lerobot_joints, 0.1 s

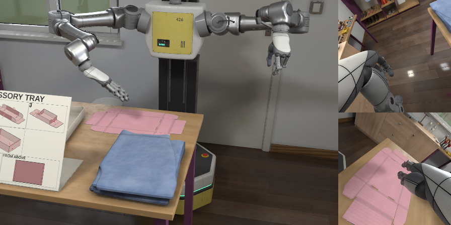R joints 73 65 -71 102 114 -59 -45, 620 -207 101, 0 -5 -100, 0 100 -5, 39, tips 30 104 101, 29 155 104, 5 165 111, -19 156 106. L joints 23 93 -5 119 86 -85 56, 524 489 258, -19 -16 -97, -92 -32 24, 33, tips 14 -17 124, 17 -85 126, 7 -47 80, -11 -43 71. Torso joints 657. Base. Camera 2023 365 716, -89 -18 -41, -20 98 1
{"right_j1.pos": 73.0, "right_j2.pos": 65.0, "right_j3.pos": -71.0, "right_j4.pos": 102.4, "right_j5.pos": 114.0, "right_j6.pos": -58.8, "right_j7.pos": -45.1, "right_grip.pos": 38, "right_thumb_x.pos": 30.4, "right_thumb_y.pos": 104.4, "right_thumb_z.pos": 101.1, "right_index_x.pos": 28.9, "right_index_y.pos": 154.5, "right_index_z.pos": 104.4, "right_middle_x.pos": 4.8, "right_middle_y.pos": 165.4, "right_middle_z.pos": 110.5, "right_ring_x.pos": -19.4, "right_ring_y.pos": 156.5, "right_ring_z.pos": 105.5, "left_j1.pos": 22.7, "left_j2.pos": 93.4, "left_j3.pos": -4.6, "left_j4.pos": 119.0, "left_j5.pos": 85.6, "left_j6.pos": -85.3, "left_j7.pos": 56.4, "left_grip.pos": 32, "left_thumb_x.pos": 14.0, "left_thumb_y.pos": -17.0, "left_thumb_z.pos": 124.1, "left_index_x.pos": 16.5, "left_index_y.pos": -84.7, "left_index_z.pos": 125.7, "left_middle_x.pos": 6.6, "left_middle_y.pos": -47.1, "left_middle_z.pos": 80.2, "left_ring_x.pos": -10.9, "left_ring_y.pos": -43.5, "left_ring_z.pos": 71.3, "t1.pos": 656.6, "forward.pos": 0.0, "left.pos": 0.0, "turn_left.pos": 0.0}

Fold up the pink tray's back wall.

{"right_j1.pos": 72.3, "right_j2.pos": 64.7, "right_j3.pos": -71.2, "right_j4.pos": 102.3, "right_j5.pos": 113.5, "right_j6.pos": -58.2, "right_j7.pos": -45.4, "right_grip.pos": 38, "right_thumb_x.pos": 30.2, "right_thumb_y.pos": 104.4, "right_thumb_z.pos": 101.1, "right_index_x.pos": 28.8, "right_index_y.pos": 155.3, "right_index_z.pos": 104.0, "right_middle_x.pos": 4.8, "right_middle_y.pos": 165.5, "right_middle_z.pos": 110.4, "right_ring_x.pos": -19.5, "right_ring_y.pos": 156.1, "right_ring_z.pos": 105.7, "left_j1.pos": 32.6, "left_j2.pos": 86.3, "left_j3.pos": -14.9, "left_j4.pos": 121.8, "left_j5.pos": 80.0, "left_j6.pos": -90.0, "left_j7.pos": 62.9, "left_grip.pos": 27, "left_thumb_x.pos": 14.3, "left_thumb_y.pos": -21.0, "left_thumb_z.pos": 124.3, "left_index_x.pos": 17.0, "left_index_y.pos": -79.9, "left_index_z.pos": 124.5, "left_middle_x.pos": 6.6, "left_middle_y.pos": -47.2, "left_middle_z.pos": 79.6, "left_ring_x.pos": -10.9, "left_ring_y.pos": -43.5, "left_ring_z.pos": 71.2, "t1.pos": 656.6, "forward.pos": 0.0, "left.pos": 0.2, "turn_left.pos": 0.0}
